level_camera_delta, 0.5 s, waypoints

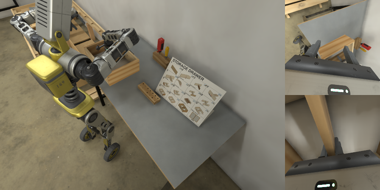R -245 845 985, 0 100 0, -60 0 80, 15. L -503 686 1205, 47 88 6, 87 -48 12, 75. Base. Camera 1001, 0 80 60, 100 0 0

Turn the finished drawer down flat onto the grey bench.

R498571500501499499485 L500500499 B500500500
